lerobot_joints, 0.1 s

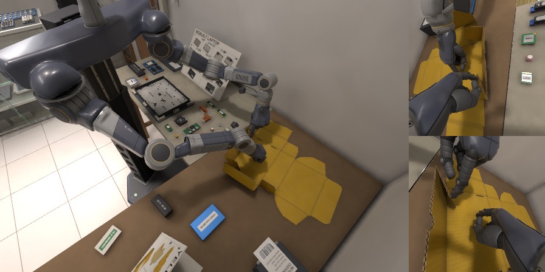R joints -12 64 -76 36 63 -45 2, 585 139 16, -7 -5 -100, 69 72 -8, 0, tips 33 78 94, 29 110 122, 5 40 64, -10 37 59, -22 37 55. L joints 45 55 -59 67 62 -90 -59, 530 292 75, -11 29 -95, -35 89 31, 0, tips 33 -78 94, 29 -111 121, 5 -41 64, -10 -37 59, -22 -38 54. Torso joints 602. Base. Camera 648 -389 805, -32 53 -78, 87 50 -2
{"right_j1.pos": -12.1, "right_j2.pos": 64.4, "right_j3.pos": -75.5, "right_j4.pos": 35.9, "right_j5.pos": 63.3, "right_j6.pos": -45.1, "right_j7.pos": 1.6, "right_grip.pos": 0, "right_thumb_x.pos": 32.5, "right_thumb_y.pos": 78.2, "right_thumb_z.pos": 94.0, "right_index_x.pos": 28.8, "right_index_y.pos": 109.9, "right_index_z.pos": 121.9, "right_middle_x.pos": 5.3, "right_middle_y.pos": 40.4, "right_middle_z.pos": 64.1, "right_ring_x.pos": -10.1, "right_ring_y.pos": 37.1, "right_ring_z.pos": 59.0, "right_little_x.pos": -21.6, "right_little_y.pos": 37.4, "right_little_z.pos": 54.6, "left_j1.pos": 45.0, "left_j2.pos": 55.3, "left_j3.pos": -58.7, "left_j4.pos": 66.7, "left_j5.pos": 62.0, "left_j6.pos": -90.0, "left_j7.pos": -59.5, "left_grip.pos": 0, "left_thumb_x.pos": 33.1, "left_thumb_y.pos": -77.9, "left_thumb_z.pos": 94.4, "left_index_x.pos": 29.2, "left_index_y.pos": -110.6, "left_index_z.pos": 121.2, "left_middle_x.pos": 5.3, "left_middle_y.pos": -40.6, "left_middle_z.pos": 64.4, "left_ring_x.pos": -9.9, "left_ring_y.pos": -37.4, "left_ring_z.pos": 58.6, "left_little_x.pos": -22.1, "left_little_y.pos": -37.6, "left_little_z.pos": 54.3, "t1.pos": 602.3, "forward.pos": 0.0, "left.pos": 0.0, "turn_left.pos": 0.0}

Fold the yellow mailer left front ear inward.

{"right_j1.pos": -14.8, "right_j2.pos": 64.8, "right_j3.pos": -75.3, "right_j4.pos": 31.3, "right_j5.pos": 64.8, "right_j6.pos": -46.9, "right_j7.pos": -0.4, "right_grip.pos": 0, "right_thumb_x.pos": 32.9, "right_thumb_y.pos": 77.4, "right_thumb_z.pos": 94.0, "right_index_x.pos": 28.0, "right_index_y.pos": 104.9, "right_index_z.pos": 124.0, "right_middle_x.pos": 5.3, "right_middle_y.pos": 40.4, "right_middle_z.pos": 64.0, "right_ring_x.pos": -10.2, "right_ring_y.pos": 37.3, "right_ring_z.pos": 58.7, "right_little_x.pos": -21.3, "right_little_y.pos": 37.4, "right_little_z.pos": 54.7, "left_j1.pos": 45.4, "left_j2.pos": 54.8, "left_j3.pos": -58.8, "left_j4.pos": 67.2, "left_j5.pos": 61.9, "left_j6.pos": -90.2, "left_j7.pos": -59.4, "left_grip.pos": 0, "left_thumb_x.pos": 33.1, "left_thumb_y.pos": -77.8, "left_thumb_z.pos": 94.4, "left_index_x.pos": 29.2, "left_index_y.pos": -109.6, "left_index_z.pos": 121.3, "left_middle_x.pos": 5.2, "left_middle_y.pos": -40.6, "left_middle_z.pos": 64.3, "left_ring_x.pos": -10.0, "left_ring_y.pos": -37.3, "left_ring_z.pos": 58.2, "left_little_x.pos": -21.9, "left_little_y.pos": -37.6, "left_little_z.pos": 54.3, "t1.pos": 601.6, "forward.pos": 0.0, "left.pos": 0.0, "turn_left.pos": 0.0}
